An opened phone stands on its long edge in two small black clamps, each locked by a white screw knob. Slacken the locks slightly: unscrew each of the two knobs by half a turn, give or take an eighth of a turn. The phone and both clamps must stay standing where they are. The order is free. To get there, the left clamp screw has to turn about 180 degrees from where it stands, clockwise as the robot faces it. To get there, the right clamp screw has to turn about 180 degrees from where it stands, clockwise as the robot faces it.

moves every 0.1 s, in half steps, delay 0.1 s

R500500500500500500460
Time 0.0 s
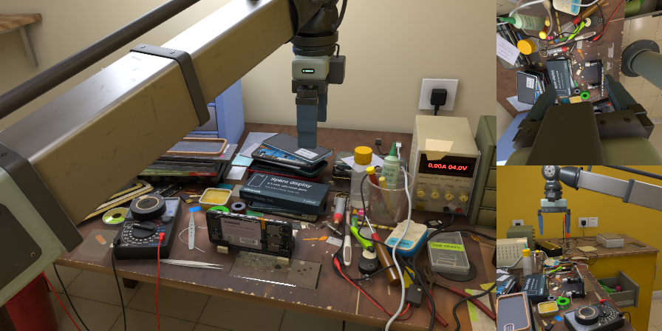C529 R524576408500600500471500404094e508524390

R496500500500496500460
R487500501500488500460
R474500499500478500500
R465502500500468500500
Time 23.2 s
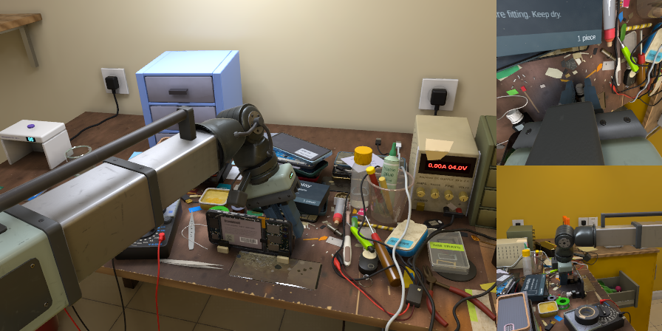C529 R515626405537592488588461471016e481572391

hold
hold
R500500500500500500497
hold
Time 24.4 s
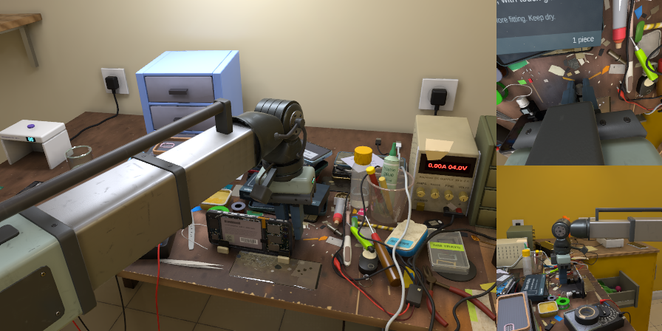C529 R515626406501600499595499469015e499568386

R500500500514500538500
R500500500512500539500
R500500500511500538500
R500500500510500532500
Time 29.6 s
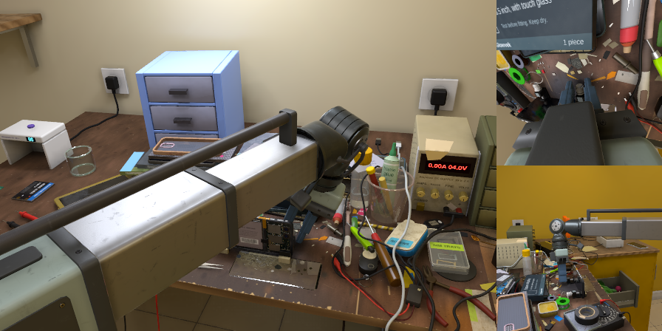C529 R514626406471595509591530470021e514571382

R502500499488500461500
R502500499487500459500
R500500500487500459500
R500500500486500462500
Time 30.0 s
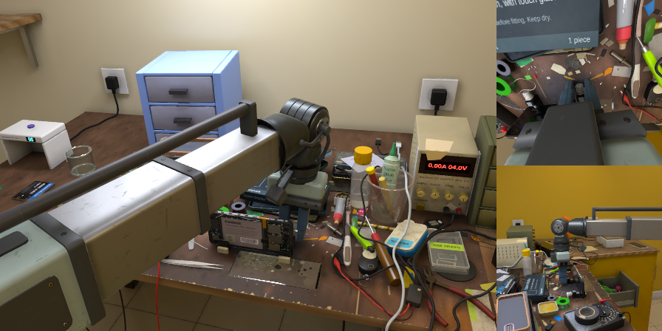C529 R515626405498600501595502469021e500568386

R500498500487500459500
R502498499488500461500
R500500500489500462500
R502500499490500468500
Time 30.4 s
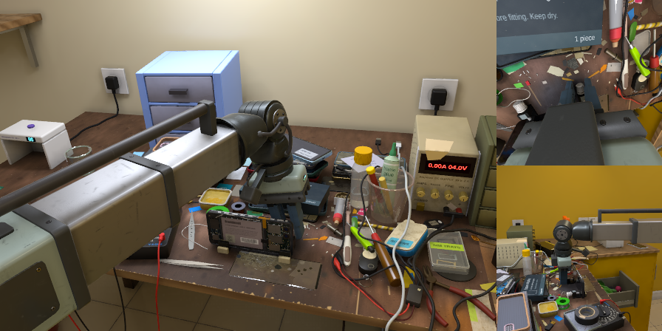C529 R515626405526596492591473470021e486570389

R500500500491500477500
R500500500494500487500
hold
hold
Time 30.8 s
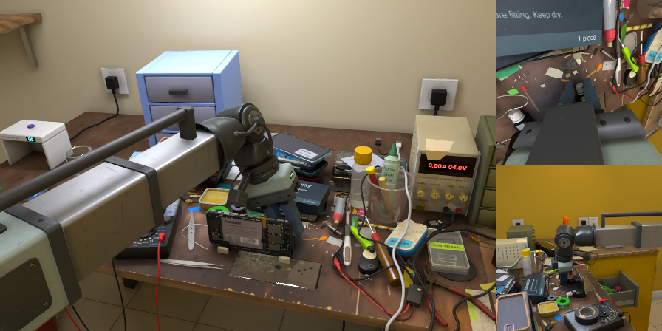C529 R515626405537592488588461471021e481572391

R500500500500500500491
hold
hold
hold
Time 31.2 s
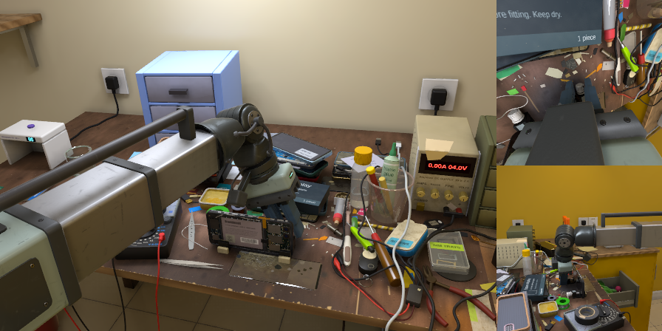C529 R515626405537592488588461471018e481572391

hold
hold
hold
hold
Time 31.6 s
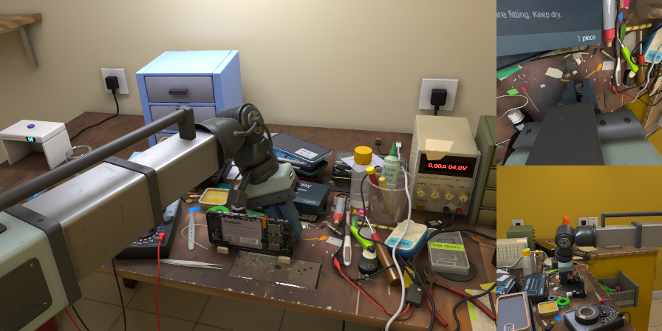C529 R515626405537592488588461471016e481572391

R500502500504500511500
R498502501508500525500
R500502500512500535500
R500502500512500539500
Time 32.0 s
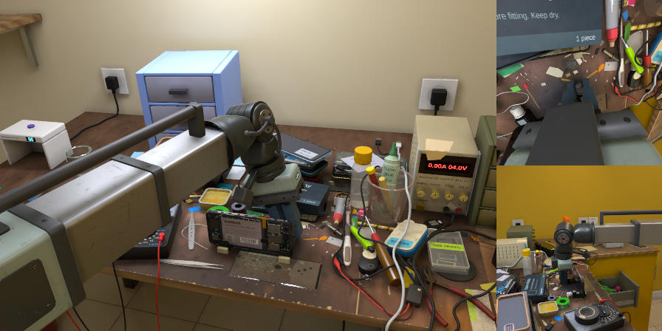C529 R515626405523597493592476470016e488570389

R500502500512500539500
R498502501512500539500
R498502501515500540500
R500500500515500540500
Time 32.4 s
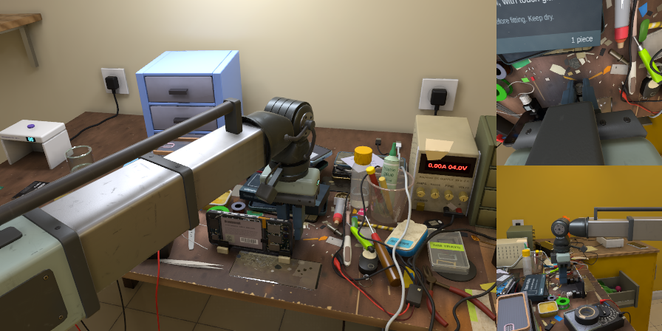C529 R514626406494600502595506469016e502568385

R500502500512498539500
R500502500511498538500
R500502500510500532500
R500502500509500523510
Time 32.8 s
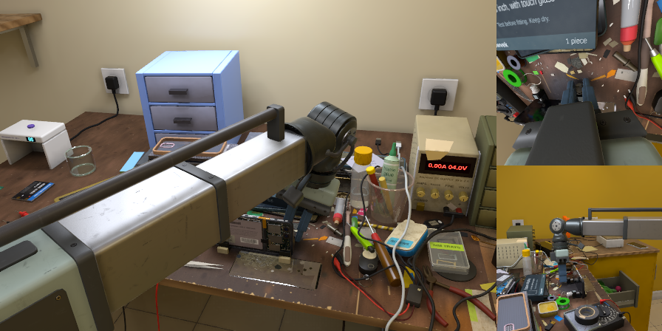C529 R514626406469594510590533471016e515571382

R500502500506500513505
hold
hold
R500500500498500497500
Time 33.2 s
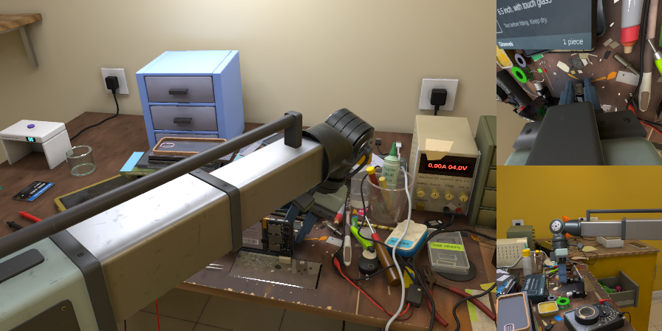C529 R514626406463592512588539471021e518572381

R500500500494500487500
R500500500492500475500
R500500500488500465500
R502500499488500461500
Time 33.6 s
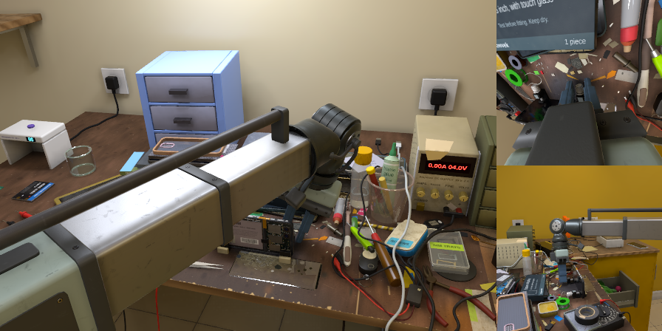C529 R514626406477597507592524470021e511570383

R503500501488500461500
R502500499487500459500
R500500500487500459500
R500498500487500459500
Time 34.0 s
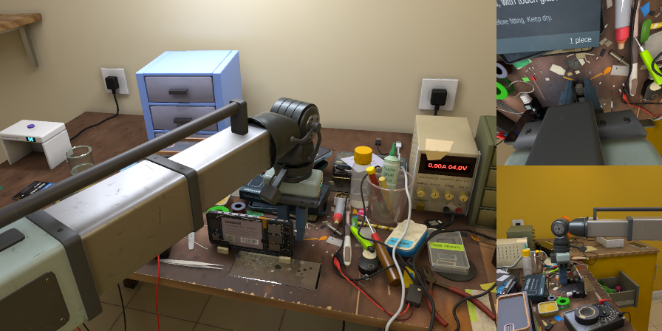C529 R515626405506600498595494469021e496568387

R502500499488500461500
R500500500488500461500
R500500500490500468500
R501500502493500476500
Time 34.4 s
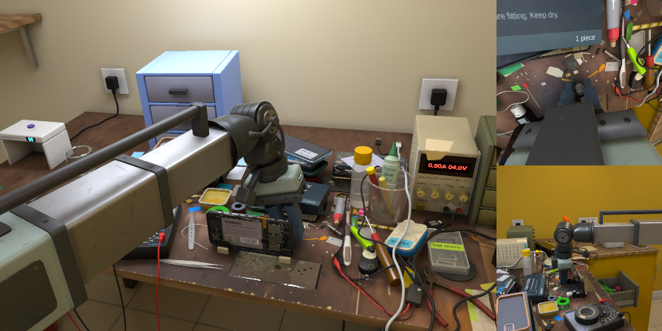C529 R515626405531594490590467471021e483571390

R502500499494500487500
R500500500
hold
R500500500500500500492
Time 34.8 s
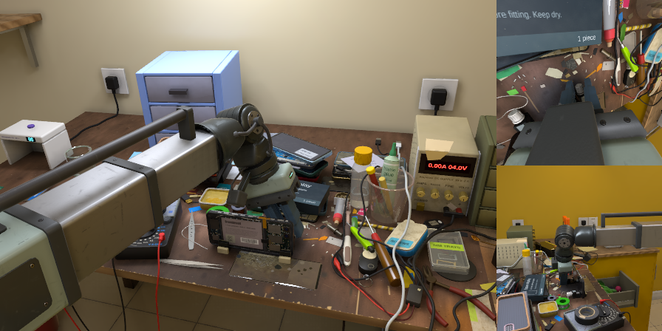C529 R515626406537592488588461471021e481572391

hold
hold
hold
hold
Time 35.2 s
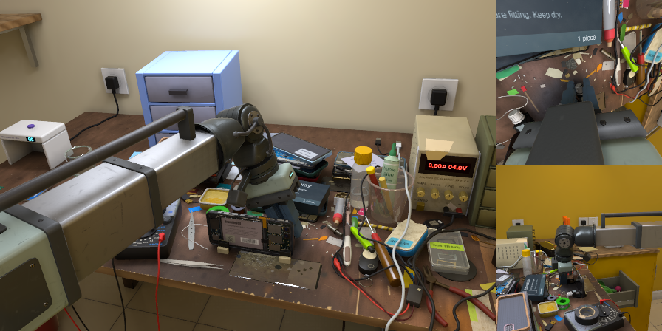C529 R515626405537592488588461471016e481572391

hold
R500500500501500502496
R500500500504500514500
R500500500508500525500
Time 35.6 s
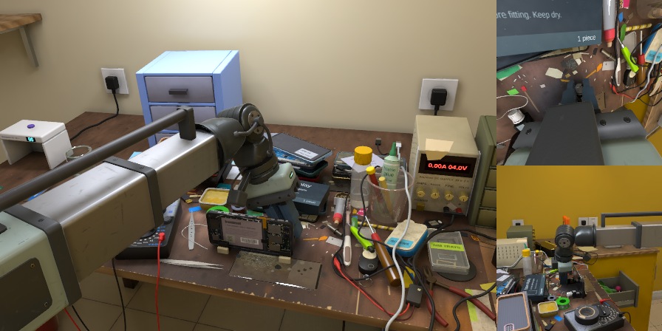C529 R515626405534593489589465471016e482571391

R500502500512500535500
R498502501513500537500
R498500501512500539500
R498500501512500539500
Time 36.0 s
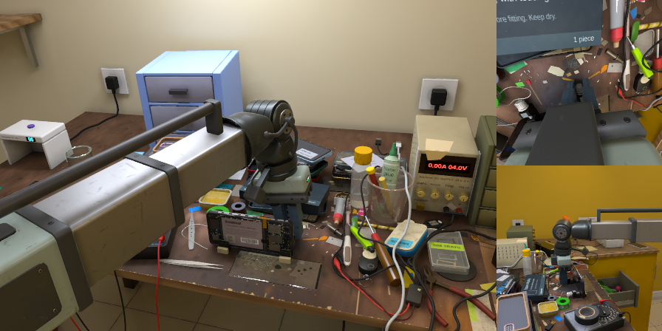C529 R515626406509600497595491469016e495568387

R500500500513500541500
R500500500515498540500
R500500500515498540500
R500500500512500539500
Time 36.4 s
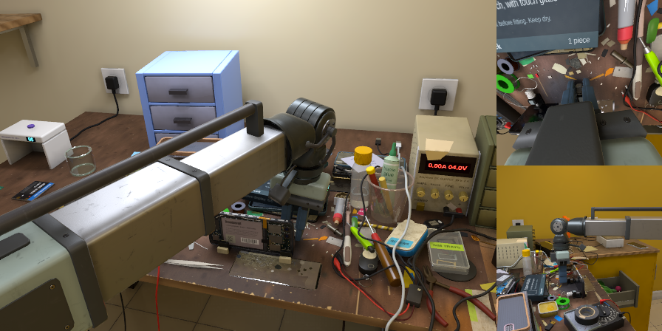C529 R514626406480598507593521470016e509569383

R500500500510500532500
R500500500507500524510
R499500498504500511505
R500502500
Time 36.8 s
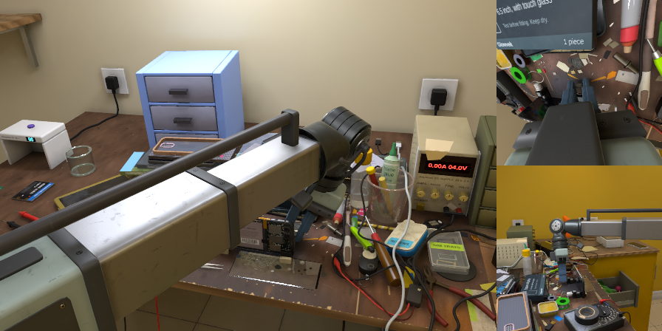C529 R515626406463592512588539471016e518572381

hold
hold
hold
hold
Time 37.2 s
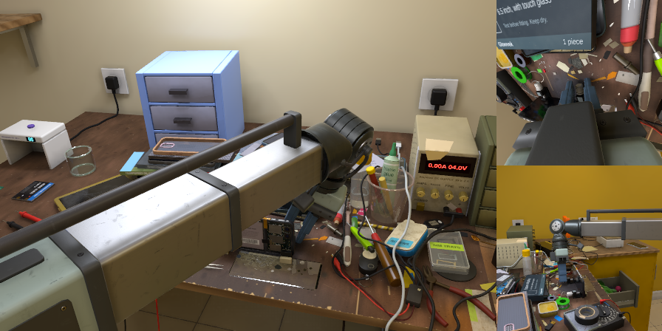C529 R514626406463592512588539471021e518572381

hold
hold
R504486500
R510470497499500498540
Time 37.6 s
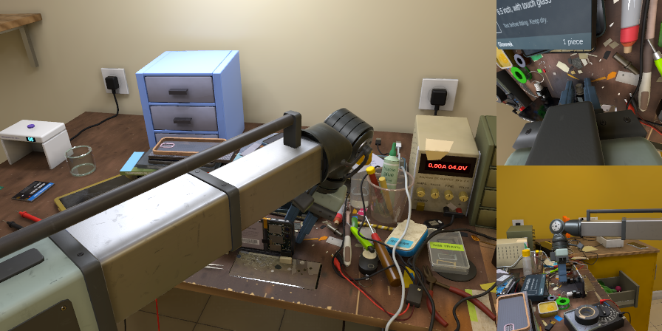C529 R515625406464592512588538471021e518571381

R516452495496500493540
R517438494494500487540
R516424495494500478540
R513416494492500472540
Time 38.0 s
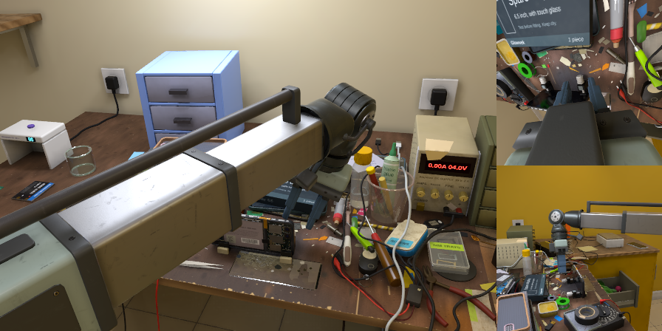C529 R518613404472596509591529470043e517559381

R510410497491500470540
R508416498490500471540
R506428499491500477533
R502446499494500483500
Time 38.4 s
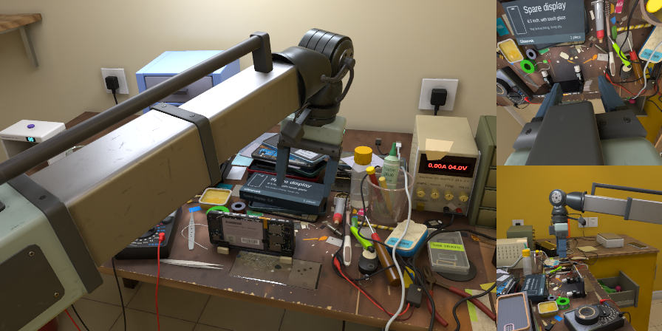C529 R520596404491600503595509469079e508542384

R502472499497500490500
hold
hold
hold
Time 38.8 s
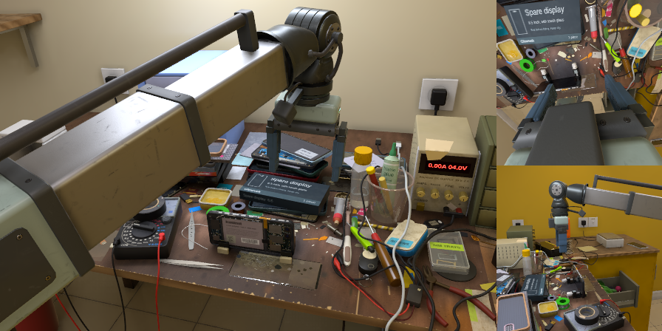C529 R520592404496600501595504469094e506539384

hold
hold
hold
hold
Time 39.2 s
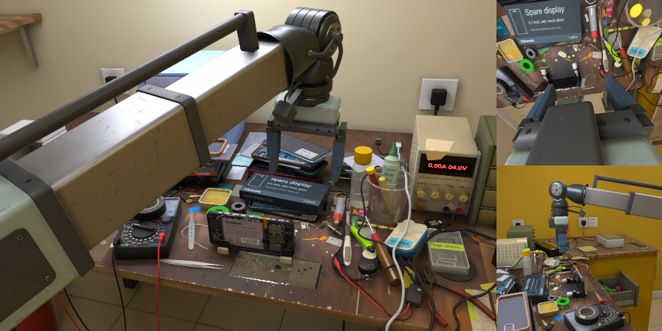C529 R520592404496600501595505469094e506539384

hold
hold
hold
hold
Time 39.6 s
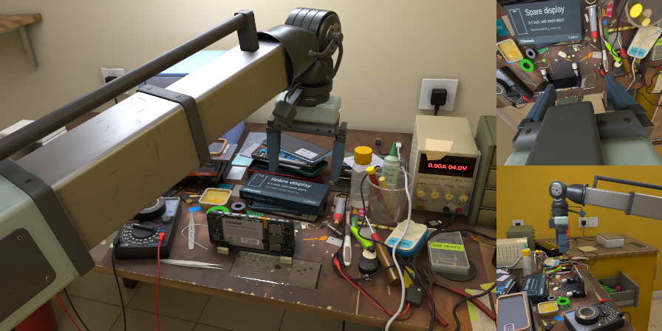C529 R520592404496600501595505469094e506539384

hold
hold
hold
hold
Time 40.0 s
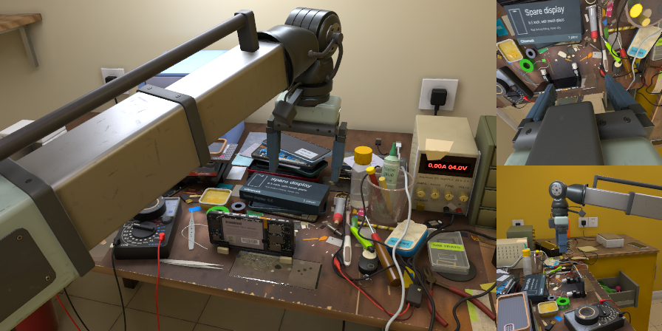C529 R520592404496600501595505469094e506539384

done
